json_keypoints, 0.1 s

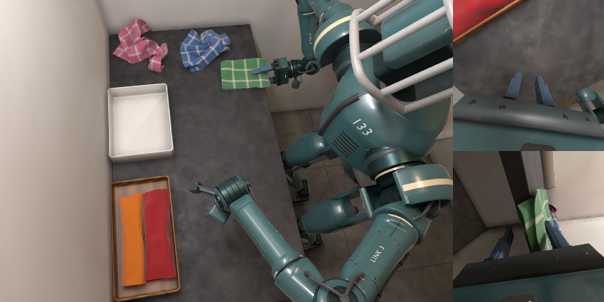R 212 -399 -23, 97 1 -23, 23 -1 97, 65. L 424 123 134, 1 -13 -99, -64 -76 9, 29. Camera 511 372 1063, -12 -40 -91, -99 15 6
{"right": {"points": [94.7, -399.7, 3.7, 202.0, -398.2, -64.9, 221.2, -398.8, 18.1]}, "left": {"points": [422.0, 139.3, 252.8, 408.0, 104.7, 136.2, 439.1, 141.8, 131.6]}}

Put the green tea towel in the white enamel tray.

{"right": {"points": [93.6, -399.4, 9.8, 200.9, -397.9, -58.9, 220.1, -398.5, 24.1]}}
